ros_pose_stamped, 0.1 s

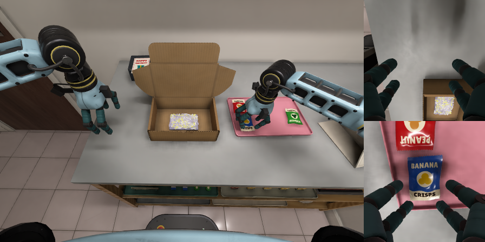R 478 -255 839, 0 0 -100, -2 -100 0, 60, tips 18 -38 131, 19 38 131, -19 26 132, -19 -26 132. L 414 232 950, 0 -1 -100, 100 0 0, 78, tips 19 48 131, 19 -47 131, -19 -47 131, -19 47 131. Base. Head 1 55. Camera 126 1 1342, 58 1 -82, 1 -100 0
right_pose: {position: {x: 0.4784, y: -0.2549, z: 0.8391}, orientation: {x: -1.000, y: 0.009, z: -0.001, w: 0.000}}
right_gripper: {position: 0.0603}
right_thumb: {thumb_x: 0.0184, thumb_y: -0.0381, thumb_z: 0.1313}
right_index: {index_x: 0.0186, index_y: 0.0384, index_z: 0.1308}
right_middle: {middle_x: -0.0186, middle_y: 0.0263, middle_z: 0.1320}
right_ring: {ring_x: -0.0186, ring_y: -0.0257, ring_z: 0.1321}
left_pose: {position: {x: 0.4140, y: 0.2324, z: 0.9502}, orientation: {x: 0.706, y: 0.708, z: -0.002, w: 0.003}}
left_gripper: {position: 0.0785}
left_thumb: {thumb_x: 0.0187, thumb_y: 0.0476, thumb_z: 0.1311}
left_index: {index_x: 0.0186, index_y: -0.0470, index_z: 0.1312}
left_middle: {middle_x: -0.0186, middle_y: -0.0474, middle_z: 0.1311}
left_ring: {ring_x: -0.0186, ring_y: 0.0474, ring_z: 0.1312}
base: {forward: 0.0000, left: 0.0000, turn_left: 0.000}
head: {pan: 0.010, tilt: 0.954}

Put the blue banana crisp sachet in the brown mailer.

right_pose: {position: {x: 0.4777, y: -0.2557, z: 0.8280}, orientation: {x: -1.000, y: 0.009, z: -0.018, w: 0.000}}
right_gripper: {position: 0.0604}
right_thumb: {thumb_x: 0.0184, thumb_y: -0.0388, thumb_z: 0.1316}
right_index: {index_x: 0.0186, index_y: 0.0390, index_z: 0.1312}
right_middle: {middle_x: -0.0186, middle_y: 0.0233, middle_z: 0.1320}
right_ring: {ring_x: -0.0186, ring_y: -0.0235, ring_z: 0.1321}
left_pose: {position: {x: 0.4140, y: 0.2323, z: 0.9502}, orientation: {x: 0.706, y: 0.708, z: -0.001, w: 0.003}}
left_gripper: {position: 0.0787}
left_thumb: {thumb_x: 0.0187, thumb_y: 0.0472, thumb_z: 0.1311}
left_index: {index_x: 0.0186, index_y: -0.0469, index_z: 0.1312}
left_middle: {middle_x: -0.0186, middle_y: -0.0476, middle_z: 0.1315}
left_ring: {ring_x: -0.0186, ring_y: 0.0473, ring_z: 0.1316}
base: {forward: 0.0001, left: 0.0001, turn_left: -0.001}
